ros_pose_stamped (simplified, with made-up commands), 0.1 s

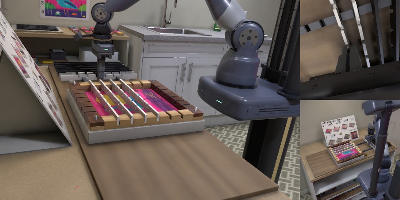R 529 -182 37, 0 0 -100, 7 -100 0, 4. Base. Camera 740 858 329, -35 -87 -34, -94 34 9
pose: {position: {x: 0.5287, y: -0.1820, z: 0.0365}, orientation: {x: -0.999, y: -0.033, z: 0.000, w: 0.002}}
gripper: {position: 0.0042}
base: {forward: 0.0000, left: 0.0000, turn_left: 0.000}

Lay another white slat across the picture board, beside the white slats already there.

pose: {position: {x: 0.5284, y: -0.1805, z: 0.0567}, orientation: {x: -0.999, y: -0.035, z: -0.001, w: 0.000}}
gripper: {position: 0.0001}
base: {forward: 0.0001, left: 0.0000, turn_left: 0.000}
